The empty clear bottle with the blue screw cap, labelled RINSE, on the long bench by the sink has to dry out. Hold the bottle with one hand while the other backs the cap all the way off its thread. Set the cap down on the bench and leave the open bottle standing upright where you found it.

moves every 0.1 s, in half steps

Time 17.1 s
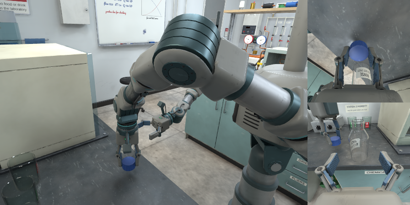C523 R490609423423509437437500578096e578580519 L481613380501600500400501492045e516511325

R536468522 L500548496
R523476511 L500530496
R510486503 L502518498
L502514498
L502510498
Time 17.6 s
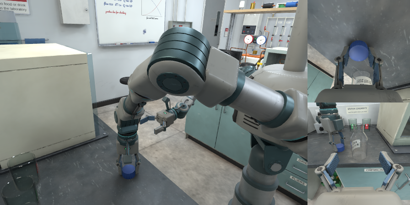C523 R495605427423509437437500578096e584576522 L481622380500600500400500492045e513516327

R502496496 L502506496
L502508496
hold
hold
hold
hold
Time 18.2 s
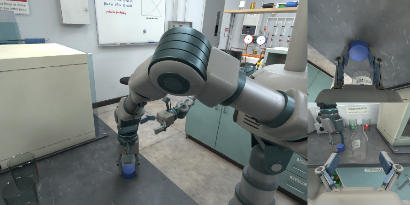C523 R496604427423509437437500578096e584576522 L481622380500600500400500492045e513516327

R498498500
hold
hold
hold
L502508496500500500527
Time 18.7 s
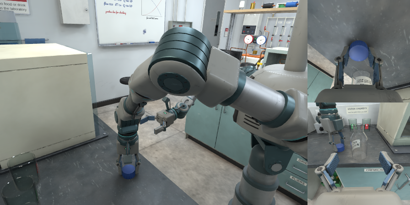C523 R495605427423509437437500578096e584576522 L481622380500600500400500492045e513516328

hold
hold
hold
hold
hold
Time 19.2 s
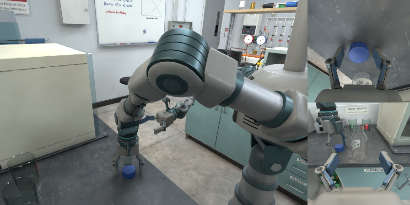C523 R495605427423509437437500578096e584576522 L481623380500600500400500492072e513516328

L502488498
L502472498
L502444496
L503414494
L503396490
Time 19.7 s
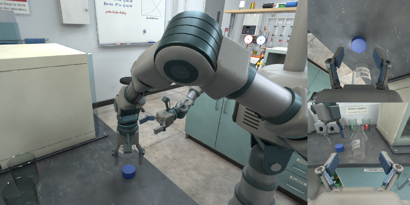C523 R495605427423509437437500578096e584576522 L481609380499600500400499492072e516510325

L504390486
L504398484
L504414484
L503442488
L501474494
